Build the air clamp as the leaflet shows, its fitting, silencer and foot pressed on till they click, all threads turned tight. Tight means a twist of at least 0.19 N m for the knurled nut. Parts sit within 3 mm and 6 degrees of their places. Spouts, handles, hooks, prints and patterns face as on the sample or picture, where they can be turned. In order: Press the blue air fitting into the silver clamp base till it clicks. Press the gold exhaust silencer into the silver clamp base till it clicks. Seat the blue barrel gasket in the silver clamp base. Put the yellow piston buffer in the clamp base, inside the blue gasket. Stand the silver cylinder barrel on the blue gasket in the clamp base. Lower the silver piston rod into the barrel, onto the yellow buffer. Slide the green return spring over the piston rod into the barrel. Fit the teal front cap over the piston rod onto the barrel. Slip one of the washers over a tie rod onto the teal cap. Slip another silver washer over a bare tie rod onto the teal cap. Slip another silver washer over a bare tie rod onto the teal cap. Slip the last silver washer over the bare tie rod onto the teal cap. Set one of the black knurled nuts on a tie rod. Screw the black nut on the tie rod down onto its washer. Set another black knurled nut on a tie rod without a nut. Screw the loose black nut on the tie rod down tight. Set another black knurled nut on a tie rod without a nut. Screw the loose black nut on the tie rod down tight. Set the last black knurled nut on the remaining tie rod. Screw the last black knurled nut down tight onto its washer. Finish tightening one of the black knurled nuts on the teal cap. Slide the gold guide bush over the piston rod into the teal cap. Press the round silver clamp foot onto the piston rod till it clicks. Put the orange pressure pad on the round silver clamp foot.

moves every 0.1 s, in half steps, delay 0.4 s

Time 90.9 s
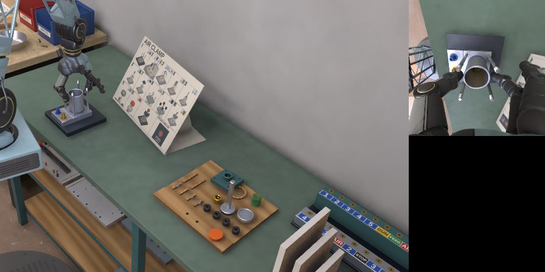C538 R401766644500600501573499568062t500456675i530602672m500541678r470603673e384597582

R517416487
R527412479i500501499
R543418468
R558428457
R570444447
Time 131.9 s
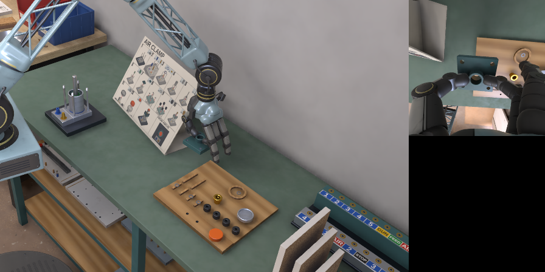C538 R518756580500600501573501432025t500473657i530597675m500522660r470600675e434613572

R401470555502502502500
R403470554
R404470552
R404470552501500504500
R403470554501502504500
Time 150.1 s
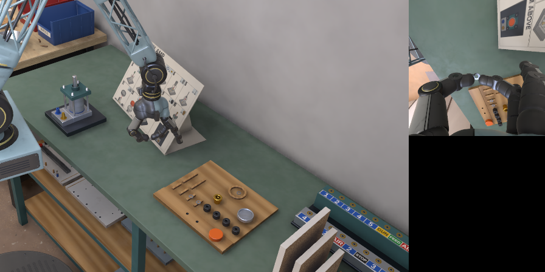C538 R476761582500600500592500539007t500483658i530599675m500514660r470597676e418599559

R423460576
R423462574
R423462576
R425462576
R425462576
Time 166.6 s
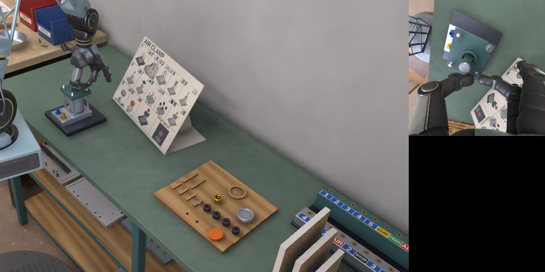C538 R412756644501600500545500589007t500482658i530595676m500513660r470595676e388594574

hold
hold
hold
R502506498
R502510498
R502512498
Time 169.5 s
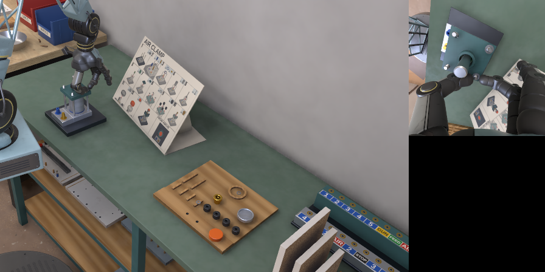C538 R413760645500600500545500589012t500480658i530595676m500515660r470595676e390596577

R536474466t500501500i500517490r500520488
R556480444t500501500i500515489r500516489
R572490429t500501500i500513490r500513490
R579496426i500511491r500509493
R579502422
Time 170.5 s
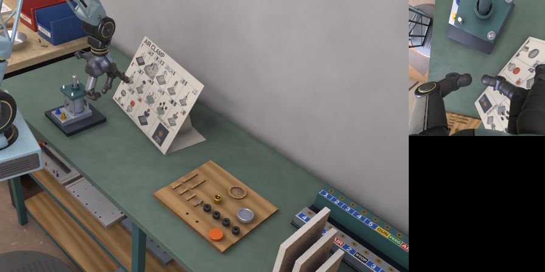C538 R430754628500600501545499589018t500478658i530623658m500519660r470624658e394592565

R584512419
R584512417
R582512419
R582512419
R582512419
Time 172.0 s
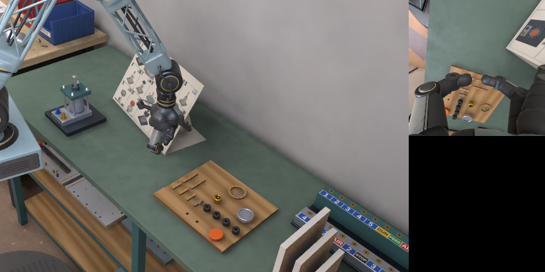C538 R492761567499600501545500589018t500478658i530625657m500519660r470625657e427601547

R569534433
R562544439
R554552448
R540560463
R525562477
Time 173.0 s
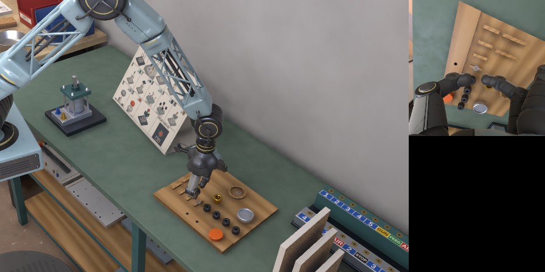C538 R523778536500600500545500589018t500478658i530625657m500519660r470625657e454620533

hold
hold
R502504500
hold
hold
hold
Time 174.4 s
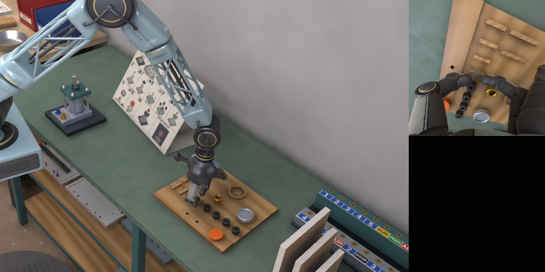C538 R523785536500600500545500589018t500478658i530625657m500519660r470625657e459624534

hold
Rt500502500m500499500
R502506500t500505500m500496500
hold
Rm500496500
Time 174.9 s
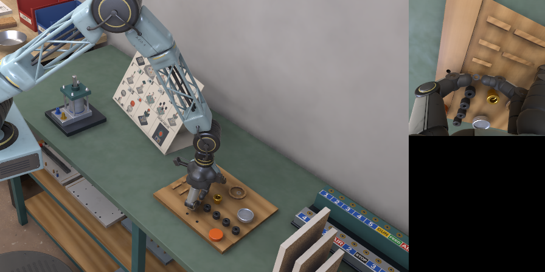C538 R523789536500600500545500589017t500478658i530625657m500519660r470625657e461627534

R502506498t500503501m500496501
Rt500503501m500496501
Rm500496501
R502502498t500501499i500499501m500497498r500499501
R502496498t500503497i500495504m500493495r500495505
R495480503t500506496i500493506m500489493r500493506
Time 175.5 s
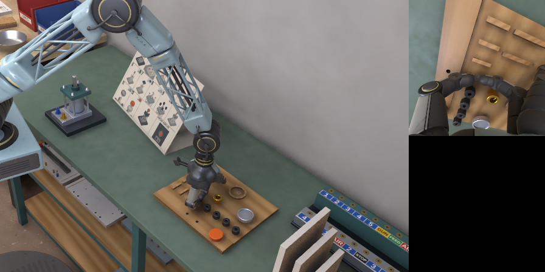C538 R523789536500600500545500589008t500483658i530625657m500514660r470625657e461627534

R483462515502498500500t500506496i500493506m500490494r500491507
R463452531500494500500t500508495i500492506m500489494r500491507
R444452546500488502500i500492506r500494505
R431454557500486502500i500492506r500497502
R424458562500486502500i500492505
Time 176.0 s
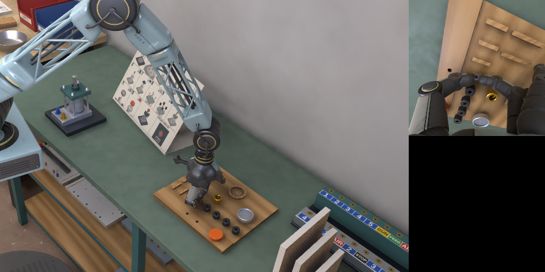C538 R522786537500600500545500589007t500482658i530620661m500513660r470618663e460625534

R419462565500484500500i500492505r500498501
R419464567500484502500i500495503r500497502
R417464567502484502500i500495503r500496502
R416464569502484502500
R416464569500484502500
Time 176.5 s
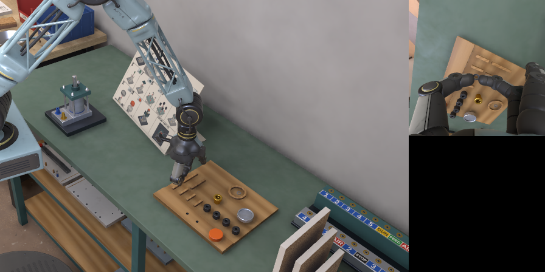C538 R506774550500600500536500593007t500483658i530608670m500513660r470609670e446612539

R416464569500484502500i500498501r500496502
R416464570500484502500
R414464568502484502500i500498501r500495502
R414464568502484502500
R416464569502484502500m500489495r500496502
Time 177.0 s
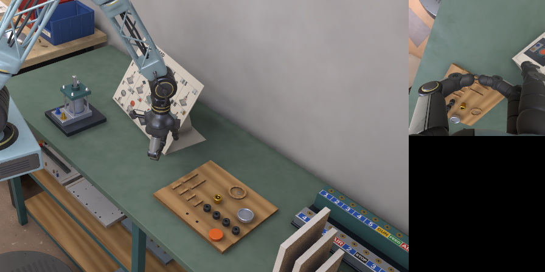C538 R484764568501600500522500598007t500483658i530602674m500513660r470604672e428601545

R416464569500482502500i500499500r500496502
R416464569500482502500
R416464569502484502500i500498500
R416464569502484502500i500497501
R416464569502484502500i500496502
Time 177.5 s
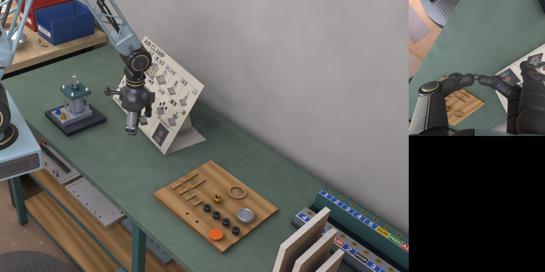C538 R462754586501600500508500600007t500483658i530600675m500513660r470598675e408592548

R416464569502484502500
R416464569500484502500
R418464569500484502500
R418462569502484502500
R416462569502484502500
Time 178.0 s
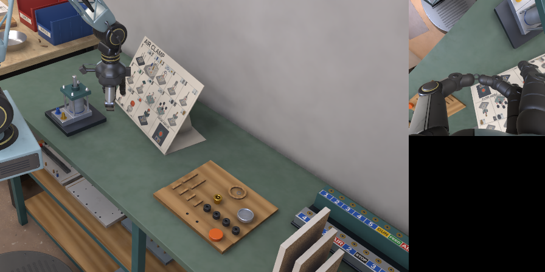C538 R440744604501600500493500600007t500483658i530596676m500513661r470595676e391587547

R416466569502484502500
R418472569502484502500
R421484567502484502500
R423496566502484502500
R429516559500486502500
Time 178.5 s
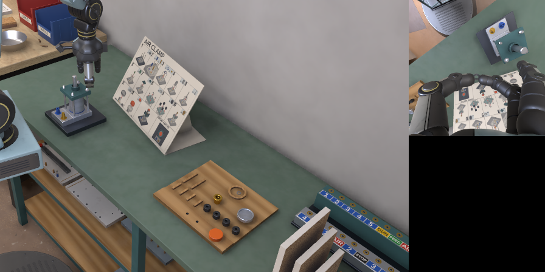C538 R418734622501600499479501598007t500483658i530595677m500513661r470595676e380585545

R436538554502488502500t500507496m500488493
R448558542502490502500
R465572530502492502500
R483578515e532534605
R493578507502498500500
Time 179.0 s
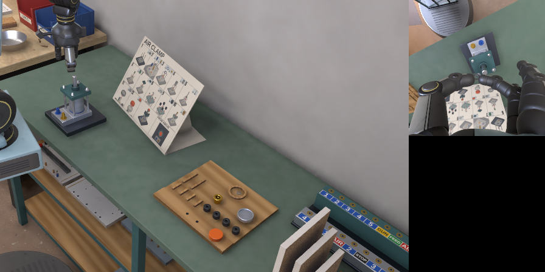C538 R398733639501600499466501594007t500483658i530595677m500513661r470595676e378586549

R498564500
R502546498
R505526497
hold
hold
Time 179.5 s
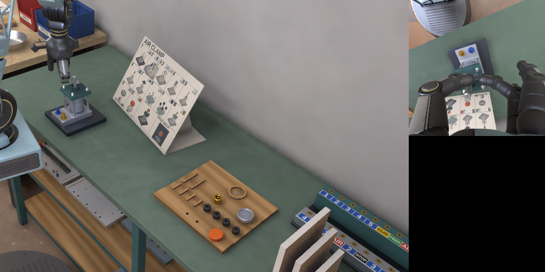C538 R390751645500600499461501592007t500483658i530595677m500513661r470595676e385591566

hold
hold
hold
hold
hold
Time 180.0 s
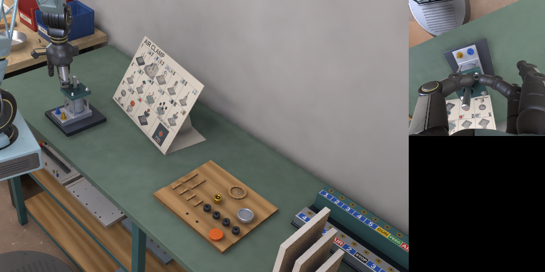C538 R390756645500600500461500592007t500483658i530595677m500513661r470595676e387593571

R505500497
hold
hold
hold
R504502499
R506504501500498502500
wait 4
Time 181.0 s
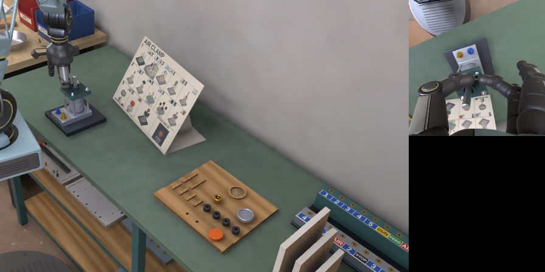C538 R390756645500600500461500592007t500483658i530595677m500513661r470595676e387593571

hold
R503504496
R501508496
R500510498502502500500
R502508498
hold
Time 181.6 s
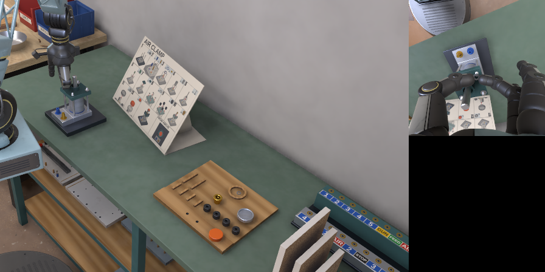C538 R391756645500600500461500592007t500483658i530595677m500513661r470595676e388593572

R505504497
hold
hold
hold
R503508496
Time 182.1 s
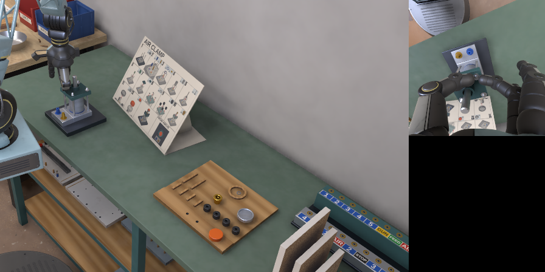C538 R390758645500600501461499592007t500483658i530595677m500513660r470595676e388593572

R502514498t500507497m500487492
hold
hold
R503502496
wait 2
Rt500504498m500493496
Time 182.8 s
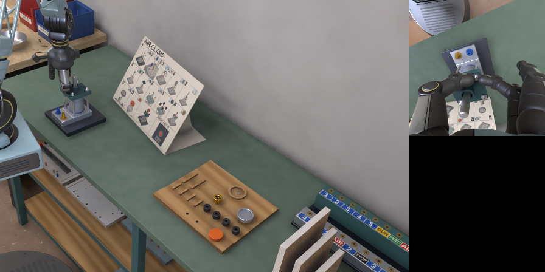C538 R390759646500600500461500592007t500483658i530595677m500513660r470595676e389594574

R505500497t500501500m500499500
Rt500499500m500501500
hold
Rt500498500m500501500
Rt500497500m500502500
Rt500496500m500504500
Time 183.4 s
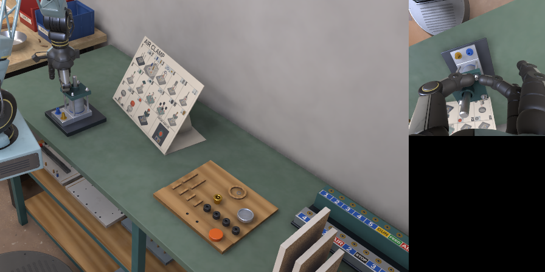C538 R390759645500600500461499592007t500483658i530595677m500513660r470595676e389594574

Ri500504498r500504498
Rm500503500
R502492498
R502478498i500511494r500511494
R505454497t500501500i500517490r500516490
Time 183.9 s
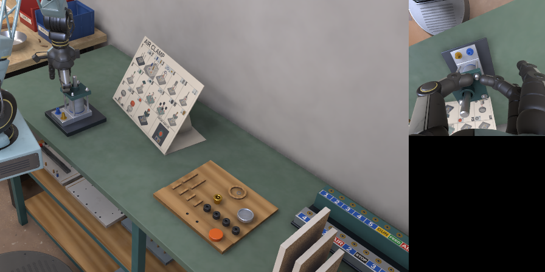C538 R391759645500600501461499592013t500480658i530595677m500517660r470595676e389594574

R509430494i500516490r500516490
R518414490i500516489r500515489
R528410483500498500500i500511491r500511492
R546418475i500508493r500508493
R563430464i500504496r500505496
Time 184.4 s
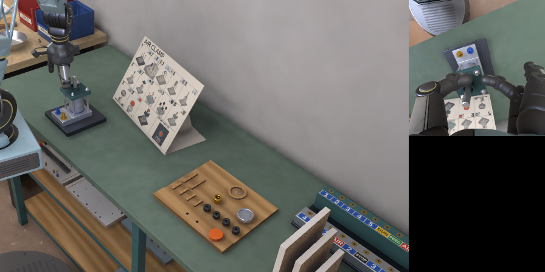C538 R391753645500600501461499592016t500479658i530610669m500519660r470609668e387592570

R581448455498498502500i500503498
R592466450
R599484447
R601498445
R602508443498498500500
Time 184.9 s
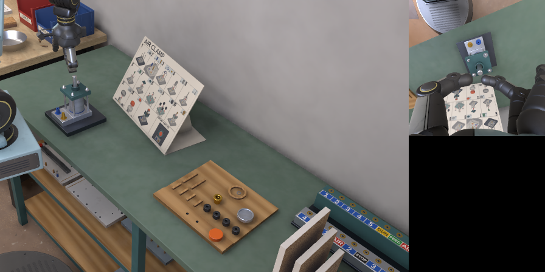C538 R401732640500600501460499592016t500479658i530623658m500519660r470624657e379586551

R604514442
R604516442500498500500
R604518442500498500500
R604520442
R604518442498498498500
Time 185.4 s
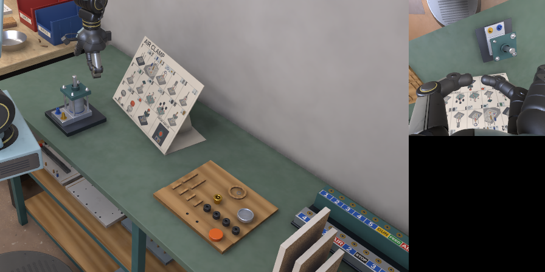C538 R425730626499600500459499591016t500479658i530625657m500519660r470625657e381585546

R604518442498498498500
R602518441
R604518444500498500500
R604518444
R602518443500498498500
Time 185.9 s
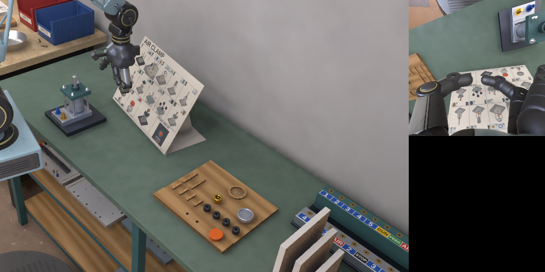C538 R451733612499600501457499590016t500479658i530625657m500519660r470625657e391587547

R602518441498498498500
R602518441
R604518444498498500500
R604518444500498498500
R604518444500498498500
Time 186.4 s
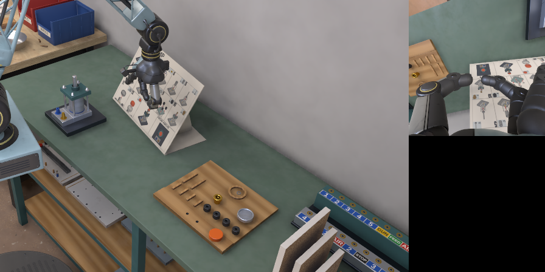C538 R476738598499600501455499590016t500479658i530625657m500519660r470625657e405591548

R602518441500498498500
R602518441
R603518444500498500500
R604518444
R602522443498498498500
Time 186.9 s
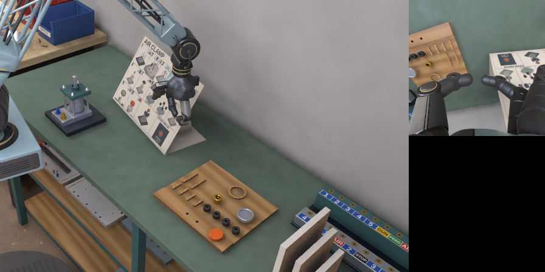C538 R502741583499600500454499589016t500479658i530625657m500519660r470625657e422598546

R599524445498498498500e543532511
R594528448e543536511
R592536452500498498500e543538507
R583548452
R576556457500498498500
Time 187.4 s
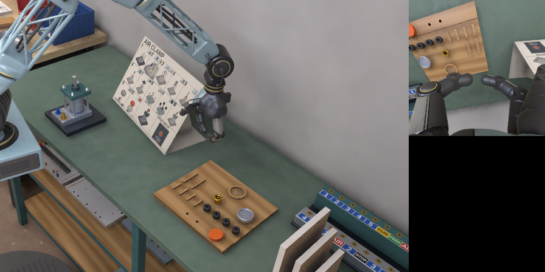C538 R528746569499600500452500588016t500479658i530625657m500519660r470625657e440608542

R567566465
R555574472
R541580478
R530584484
R520582490500498498500
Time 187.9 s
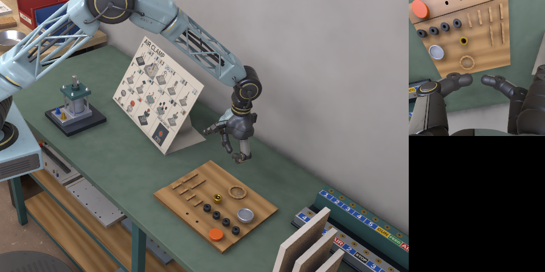C538 R549756557499600500451499587016t500479658i530625657m500519660r470625657e457622538

R511578494
R507562497
R504546499
R502526500
R500514500
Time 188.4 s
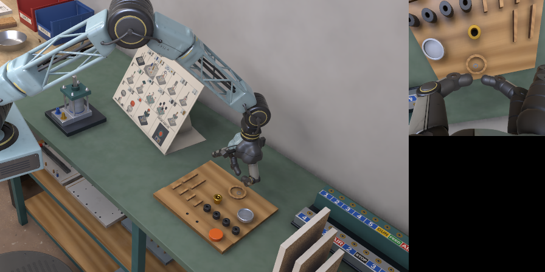C538 R557776553499600500450499587016t500479658i530625657m500519660r470625657e469637536

hold
hold
hold
hold
hold
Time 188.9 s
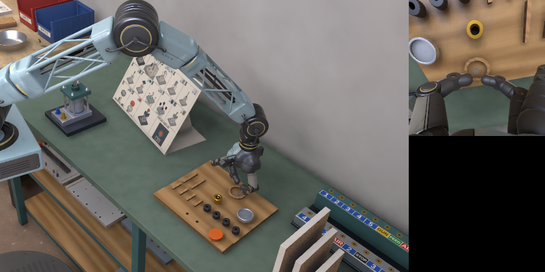C538 R557784553500600500450500587016t500479658i530625657m500519660r470625657e473643536

R502504498
R502506498
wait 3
R502508500t500502500m500498500
R504514501t500501499m500499499
R504520501t500502499i500499501m500496498r500498502
R504520501t500501500i500500499m500498500r500500499
R504518501498500500500t500500499m500499500
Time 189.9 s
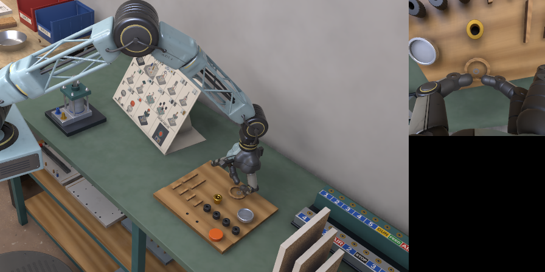C538 R557784553500600500450500587016t500479658i530625657m500519660r470625657e473643536

R504516501t500502499i500499501m500497499r500499501
R502512500t500501500i500503497m500499500r500503497
Rt500500501
Rt500502500i500501499m500497499r500502498
Rt500500501i500503497m500500501r500503497
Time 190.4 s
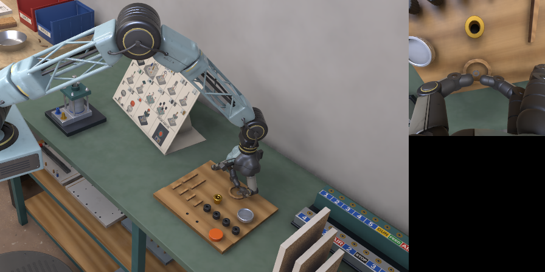C538 R558788553500600500450500587011t500481657i530621660m500516660r470621660e474645536

Rt500502499i500503497m500497499r500503497
Rt500502503i500503497m500498501
hold
Rt500502503m500498501
Rt500502503m500498501
Rt500502503m500498501
Rt500502503m500498501
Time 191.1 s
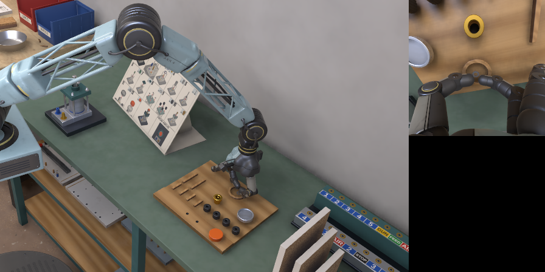C538 R558788553500600499450501587006t500483658i530620661m500512659r470620661e474646537

Rt500502502m500498500
Rt500502502m500498500
Rt500502502m500498500
Rt500502502m500498500
Rt500502502m500498500
Rt500503502m500498501
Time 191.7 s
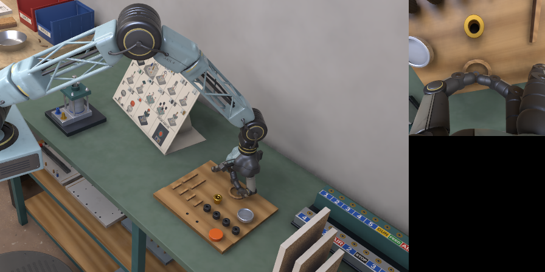C538 R558788553500600499450501587000t500486664i530619662m500509661r470619662e474646537

Rt500503501
Rm500498500
R502504498t500503499m500498500
R503504496t500504499
Rm500498500
Rm500498500
Rt500504499m500498500
hold
Rm500498501
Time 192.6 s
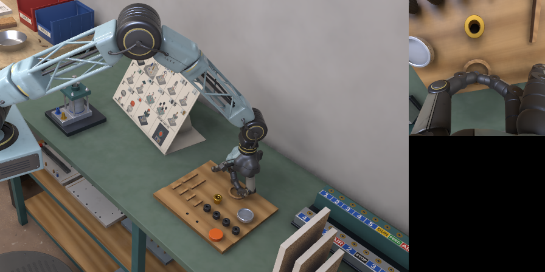C538 R558788553500600499450501587000t500490667i530619662m500509664r470619662e474645537

Rt500498500m500499500
Rm500499500
Rm500499501
Rt500498500m500499501
Rt500498500
Rt500498500m500500501
Rt500498500
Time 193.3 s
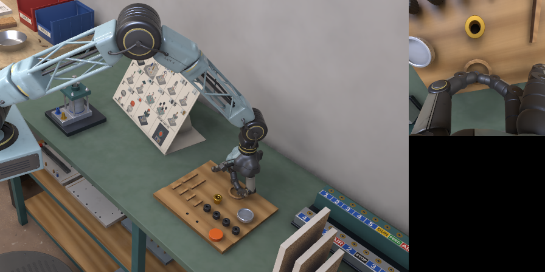C538 R558788553500600499450501587000t500489668i530619662m500510665r470619662e474645536

Rt500498500
Rm500501501
R504504499t500498500
hold
Rt500498500m500501501
hold
Rt500498500
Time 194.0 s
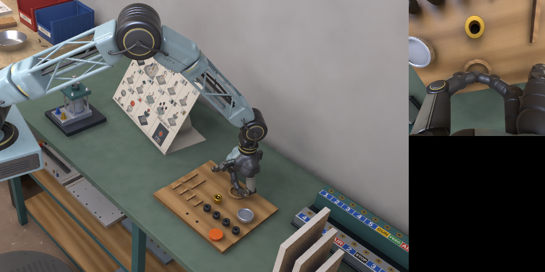C538 R558788553500600499450501587000t500488667i530619662m500511667r470619662e474645536

Rm500501501
Rt500498500
Rt500498500
Rt500497500m500501501
Rt500497501
Rt500497502
Rt500496502m500501501
Rt500496502
hold
Rt500497502
Rt500498502m500501501
Rt500499502
Rt500500501m500502501
R502504498
R498502498
R498500498
hold
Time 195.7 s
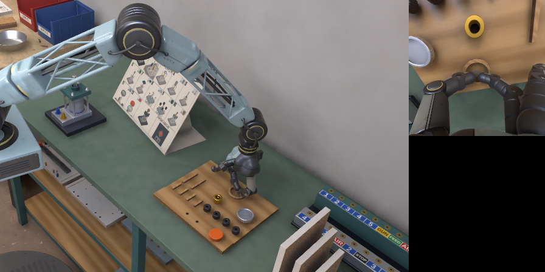C538 R558788553500600499450501587003t500486667i530619662m500513670r470619662e474645537

R502502498502500500500
hold
hold
Rt500501501m500499500
hold
hold
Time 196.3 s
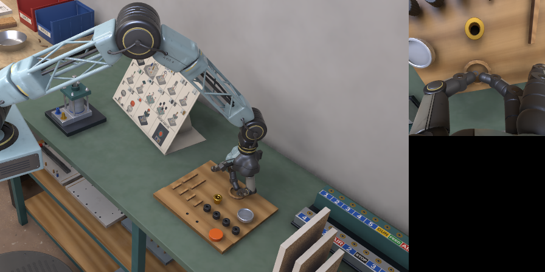C538 R557788553500600500450500587005t500485668i530619662m500514671r470619662e474645536

Rm500499500
Rt500501501
Rm500499500
hold
Rm500499500
Rt500501501
Rt500500501m500499500
hold
Rt500499501m500499500
hold
Rt500501500m500499500
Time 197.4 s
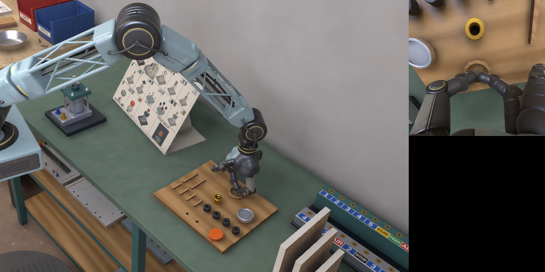C538 R557788553500600500450500587001t500487670i530619662m500512671r470619662e474645536

hold
Rm500499500
Rt500501500
Rm500499500
Rt500501500
hold
Rm500499500
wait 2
Rm500499500
R502504500500494500500m500497500
R502504500498484500500
R502504500498474498500m500497500
R500504498498466498500m500496500e484476519
R500502498498464498500
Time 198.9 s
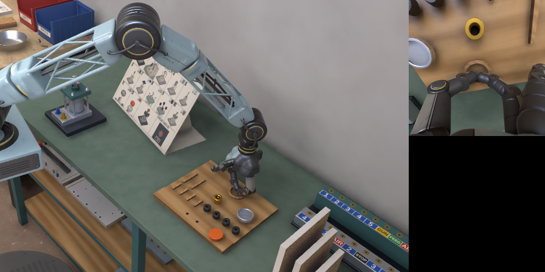C538 R557788553500600500450500587000t500488670i530619662m500510671r470619662e474645536

R500502500498464500500m500495499
R502502500498464498500m500495499
R502504498498462498500m500495498
R500502498498466498500m500494498
R500502498498472500500
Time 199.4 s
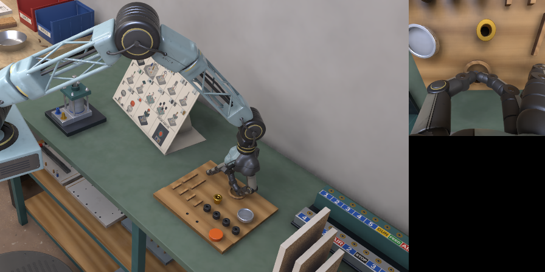C538 R557787553502600499432502573000t500488670i530619662m500508672r470619662e473644534

R502502500500480500500
R502504500m500494497
R502504498500498500500
hold
R502504498
